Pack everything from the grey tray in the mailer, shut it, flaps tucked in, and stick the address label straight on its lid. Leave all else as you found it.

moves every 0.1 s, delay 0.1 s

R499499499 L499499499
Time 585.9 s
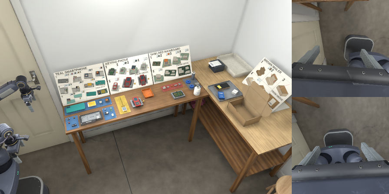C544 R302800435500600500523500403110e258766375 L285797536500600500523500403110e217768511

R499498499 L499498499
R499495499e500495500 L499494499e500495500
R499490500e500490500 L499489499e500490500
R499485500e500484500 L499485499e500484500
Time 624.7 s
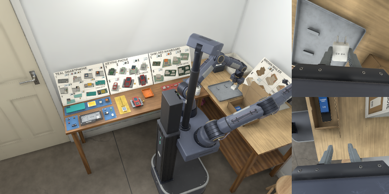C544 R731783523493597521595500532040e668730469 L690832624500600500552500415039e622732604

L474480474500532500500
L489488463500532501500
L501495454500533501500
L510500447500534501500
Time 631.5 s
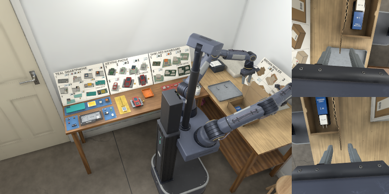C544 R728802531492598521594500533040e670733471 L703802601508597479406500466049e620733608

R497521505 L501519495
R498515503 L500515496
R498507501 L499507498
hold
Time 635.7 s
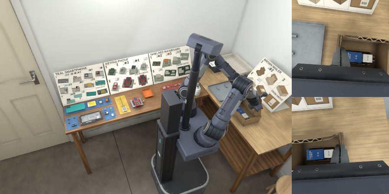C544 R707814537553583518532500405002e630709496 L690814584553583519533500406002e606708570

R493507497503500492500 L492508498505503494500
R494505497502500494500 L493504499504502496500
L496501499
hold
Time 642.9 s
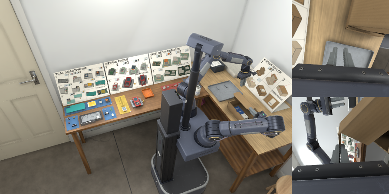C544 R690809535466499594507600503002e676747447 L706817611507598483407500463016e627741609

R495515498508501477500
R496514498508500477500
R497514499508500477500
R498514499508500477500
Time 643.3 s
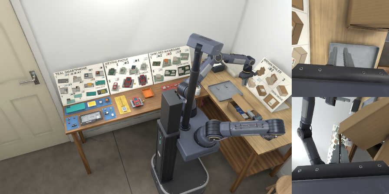C544 R688815535466500594537592514002e678752445 L707817611506598483406500466016e627742609

R498514499508500477500
R499513499508501478500
R500513500508501478500
R500512500508500478500
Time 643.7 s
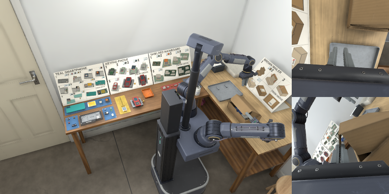C544 R688821534466500594564573523002e680758443 L707817611506598483406500466016e627742608

R500508500506500484500
hold
hold
hold
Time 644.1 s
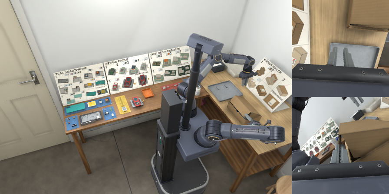C544 R688824534466500594576559527002e680760442 L707817611506598483406500466016e627741608

R499493499496500511514 L499499500500500500484
R498486499492500522500
R499482500490500527500
R499483500490500527500e496482509
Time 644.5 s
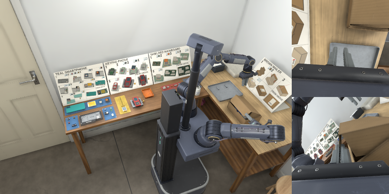C544 R688820534466500594562575522002e679756443 L707817611506598483406500466013e627742608

R500482500490500528500e496482510
R501483500490500527500 L499500500
R502483501490500527500
R504483500490500527500 L499500498
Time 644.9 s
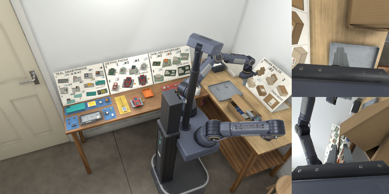C544 R689813534466500594528596510016e677748446 L707817611506598483406500466000e627741609

R505484496491500524500 L502503492
R507486491493500520500 L506509484
R507488486494501510500 L512517471
R506487484493501498500 L516523460
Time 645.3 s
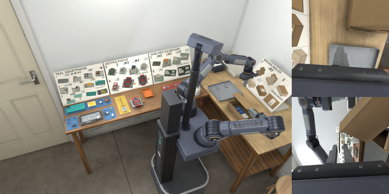C544 R691807532466500594496600498016e674743447 L709820607506598483406500466000e630743606

R500478492488501487500 L517524455
R495470505482501480500 L515523457
R490470517479502476500 L513520461
R488478525479502476500 L512518464
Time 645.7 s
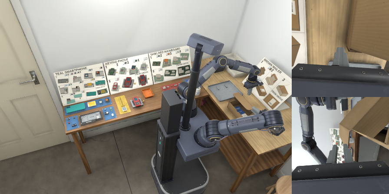C544 R692798531471525592515596478016e659724448 L716830589506598483406500466000e638748598

R484490534480502477500 L511516467
R482502542482502478500 L510514469
R480508547482502479500 L509514469
R481508545483502480500 L508512471
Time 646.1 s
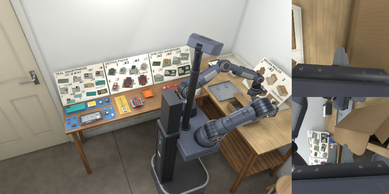C544 R685795546487557581542577453016e647713457 L720837575506598483406500466000e644753591

R487504530489502487500 L504508481
L501502492
hold
R500500499
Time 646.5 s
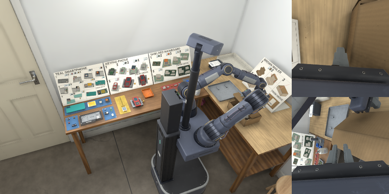C544 R681797556498568573551563442016e644710463 L722840569506598484406500466000e646754588

R499501500
R498508500500500499500
R497515499500501499500
R496520499500502500500 L497500499500501500500
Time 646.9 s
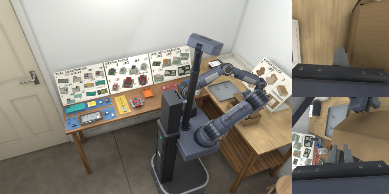C544 R681799556498568573552563442016e646711463 L722839569506598483406500466000e646754588

R496522499 L495500498
R496524500 L492499497500502500500
R497526499 L491499497501502500500
R501526500 L494500497
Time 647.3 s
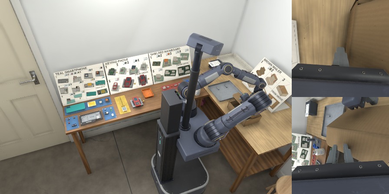C544 R680809556499568573551563442016e653716463 L720839568506598483405500468000e644752589

R505525502
R508522503
R509520503e517516506
R505521502e517517504
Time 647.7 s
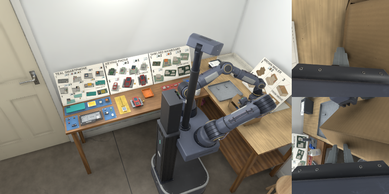C544 R682818556499568573551564442015e661723464 L720840567506599484405500468000e644752589

R500522500
R496522499
R496521499
R497514499
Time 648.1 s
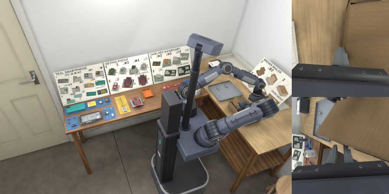C544 R682827556499568573551563442016e668730462 L720840567506599484405500468000e644752589

R499506500
hold
hold
R494491498
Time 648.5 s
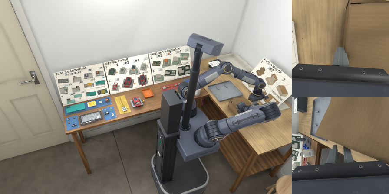C544 R681830556499568573551563442016e670732461 L720840567506599484405500468000e644752589

R488482496500500499500
R492471497499499498500 L498499500
R500466500498497498500
R513473503494492494500
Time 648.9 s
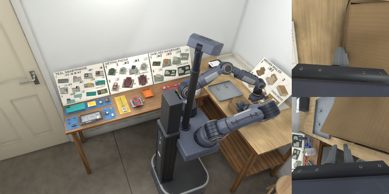C544 R679822555499569572552562441016e660722463 L720840567505599484405500468000e644752589

R523488504490487491500 L500496501
R528499504487485489500 L503482507
R526505502488486490500 L504466515500500499500
R513512500492491493500 L496465528503499496500
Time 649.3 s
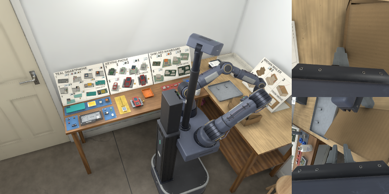C544 R688817557496579561569546445016e654718477 L720835569506599484405500468000e643750589

R500519498496496496500 L485475537505498494500
R494522498 L477483545507497493500
R493523498 L473486549508497492500
R495522498 L472489550508497492500
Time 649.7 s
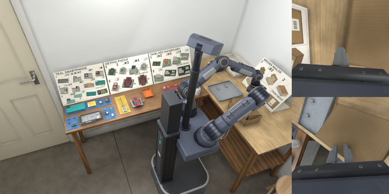C544 R689824556497582557575540447016e657720479 L716826583513599490406509466000e635740595

R496519499 L471488550508497492500
R498514499 L471488550508497492500
R498510499 L472488549509497492500
R498506499 L471488550509497492500
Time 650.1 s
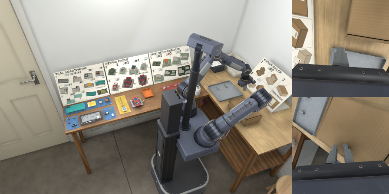C544 R688832556497582557575540447016e662725479 L703821606526596504410526464000e616726603

R498500499 L471488549508497492500
R499488499 L471489549508497492500
R500478498499498500500 L471490550509496492500
R507474494498491497500 L472493549509496492500
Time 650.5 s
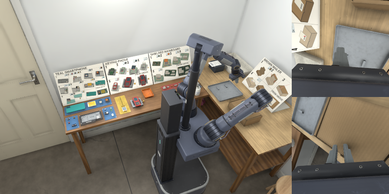C544 R688830556497582557575540447016e660722479 L692817627537591516416541464000e603720606

R513478490495484494500 L471495550508497492500
R519484485493478491500e494496506 L472498549508497492500
R522487483491473489500 L471500549508497491500
R524488481491471489500 L471502549509497491500
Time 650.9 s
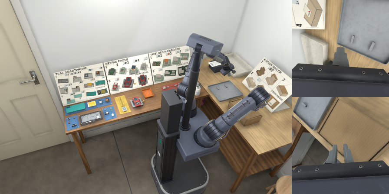C544 R694822551492587549589528465016e657720480 L680815648547584529423555466000e594718609

R524489481491472489500 L471503549509497492500
R525489480491471488500 L471504550509496492500
R525488480491471488500 L471505549508496492500
R526488481491472489500 L471505548508497491500
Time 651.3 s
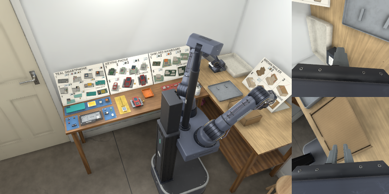C544 R704817544489594532599510502016e659722482 L669817669554573541432567470000e590720613

R525489482491473489500 L469505550509497491500
R516493488494483493500 L470504550509497491500
R506497494497493497500 L470504550509497492500
R500499498 L470504549508497492500e489521523
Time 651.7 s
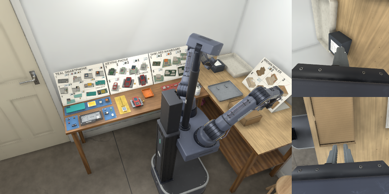C544 R713814538493598520595500532016e660723483 L657820690561561551442578476000e586726622

L472504545508497492500e489522522
L482501528
L493499510502499498500
L500497500501499499500
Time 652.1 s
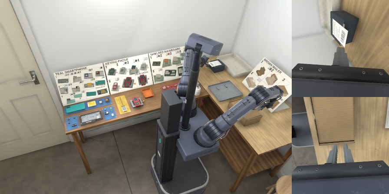C544 R712814538493598519595500532016e660723483 L648821705564551557450585481000e582732628

hold
hold
L506509502501501498530
L513519505501502497500
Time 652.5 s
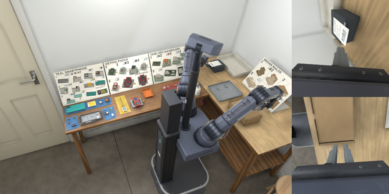C544 R713814538493598519595500532016e660723483 L648821705564550558451585481000e584733628

L517525507501502496500
L517520508501501496500
L516514508501501497500
L514506508
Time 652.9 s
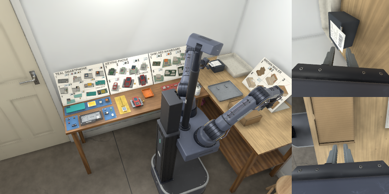C544 R713814538493598519595500532016e660723483 L655831709568546557455588483030e589743634

L514501509
L513499509
L508499505
hold
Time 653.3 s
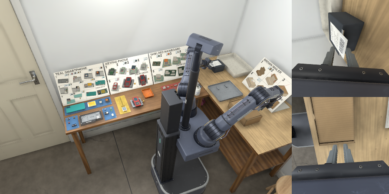C544 R713814538493598519595500532016e660723483 L661832713569545557456588484030e591747636

L499498499
L499498499
L499498499501500500470
hold
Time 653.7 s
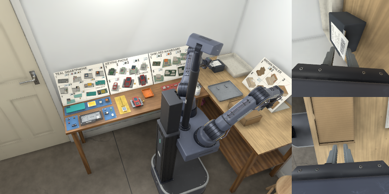C544 R712814538493598519595500532016e660723483 L661832713569545557456588484030e591747636

L500499499500500500500
hold
hold
hold
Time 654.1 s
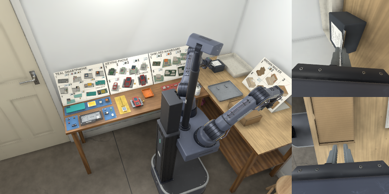C544 R713814538493598519595500532016e660723483 L661832713569545557456588484000e591747636

L498498497
L493495494
L487489489500500499500
L481477485501500498500
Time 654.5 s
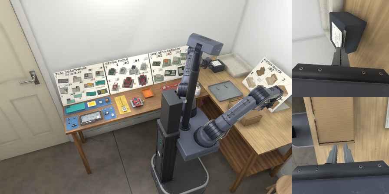C544 R713814538493598519595500532016e660723483 L660831712569545557456588484000e590745635

L480467482501500497500
L481465479501500498500
L485468475501500498500
L493476467501500498500
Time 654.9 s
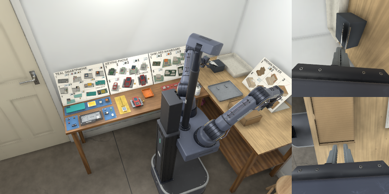C544 R712814538493598519595500532016e660723483 L652819705570542558459590485000e583732627

L501483460
L509491453500501499500
L514496447
L516500446
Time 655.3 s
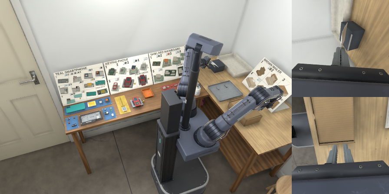C544 R713814538493598519595500532016e660723483 L653813687571540558460591486000e584723619

L516500446e510490486
L517499445501500499500e511492487
L516499446e513493488
L517500445
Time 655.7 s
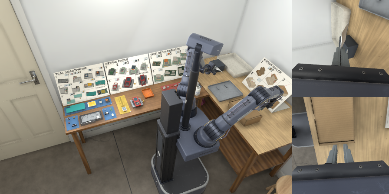C544 R713814538493598519595500532016e660723483 L660813665571539558461591486000e589719613

L517499444
R499500499 L517500445
L517500444
L517499445
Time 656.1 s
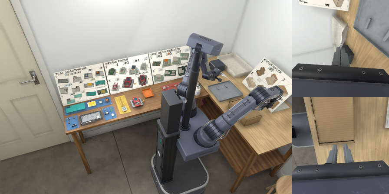C544 R712814538493598519595500532016e660723483 L667814643571539558461591486000e597718607

L516499445500500499500
L516499445e527504485
L516500445
L517500444
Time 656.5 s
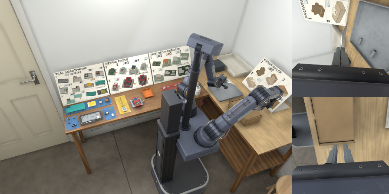C544 R712814538493598519595500532016e660723483 L673814620571539558462591486000e608719600

L517500445
L517500445500501499500
L516500446e528508474
L516500445e527510472
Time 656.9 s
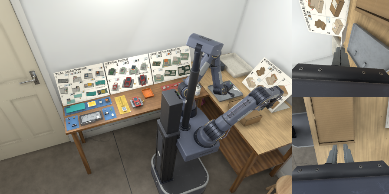C544 R713814538493598519595500532016e660723483 L680814597572538558462592487000e620721589

L516499445e526510469
L516499446e523510467
L516499445e521511466
L517500445e519513465
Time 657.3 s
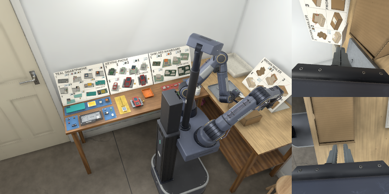C544 R713814538493598519595500532016e660723483 L687814575572538558462592487000e629725575

L515500448500500499500e517513467
L509500468
L503499488
L500498500500501500500
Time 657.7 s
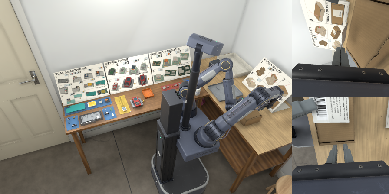C544 R713814537493598519595500532016e660723483 L692814557572537558463592487000e634728566

L499499501
L498501501
L497511501500500499500
R499500502 L495521500501500498500
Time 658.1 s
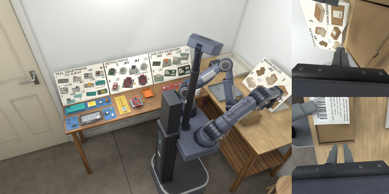C544 R713814537493598519595500532016e660723483 L692814558573537558463592487000e635729566

R497506515497500498500 L494524499
R495511530493500497500 L494521499
R493514541490500496500 L495518500
R494515541490499496500 L495517500
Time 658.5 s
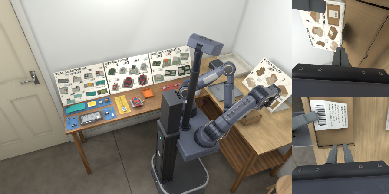C544 R712817545495599513595500532016e660727494 L690824557573536558464593488000e640736562

R494517537491499496500 L496516499
R495519530493500497500 L497514499
R495523523496500498500 L498508499
R495526515
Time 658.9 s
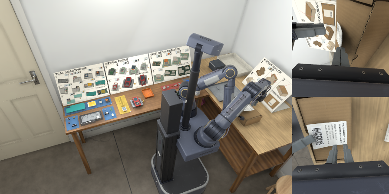C544 R710825560500600501594500533016e659736509 L689830557573536558464593488000e643740559

R496524509
R497520505e502512511
R499514502
R499509501 L499500500
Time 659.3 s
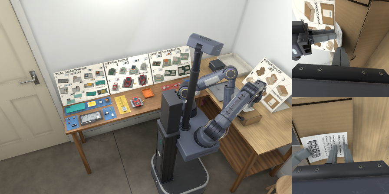C544 R709834564500600500594500533016e660741513 L689831557573536558464593488000e643740559

R499506500
hold
hold
L499499500500500500510
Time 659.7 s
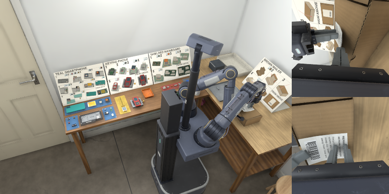C544 R709835564501600501594499533015e660741513 L689831557573536558464593488000e643741559

hold
hold
hold
L498499499e501502502
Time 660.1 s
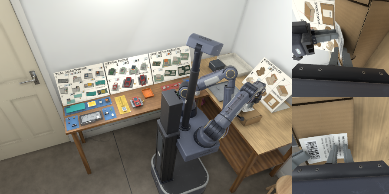C544 R709835564501600501594499533015e660741513 L689831557573536558464593488010e643741560

L492496494e500499499
R498504500 L486492490e497496496
R497501499 L485489492499501500500
R495497499 L487488502498503500500
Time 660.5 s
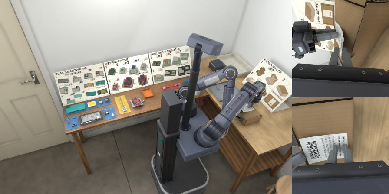C544 R709835564501600501594499533016e660741513 L686829554573536558464593488010e642739559

R488493496 L493485520497505501500
R481490494 L498484536495507502500
R478494492 L502483546494509503500
R480502493 L502484546494509503500
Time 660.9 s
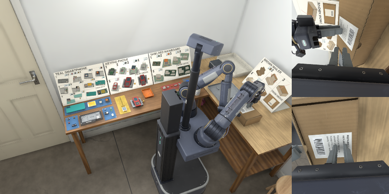C544 R704832562500600501594499533016e657735511 L684823565577541550461591486010e633728574

R488508495 L502483546495509503500e456475553
R495510498 L503483546494509503500e450477550
R499507499 L503484546494510503500
L502484543495509503500
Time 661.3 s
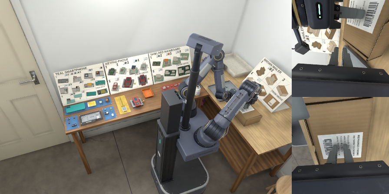C544 R700835561500600501594499533016e656734510 L686816584580548535455588484010e613718594

R497497498 L500490527497506502500
R494491497 L500495510
R486490494
R479493491
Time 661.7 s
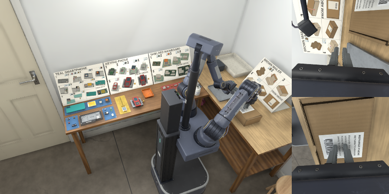C544 R698833560500600501594500533016e654731509 L686813593582551528452586484010e604716598

R479501492
R485506494
R492509497
R497508498
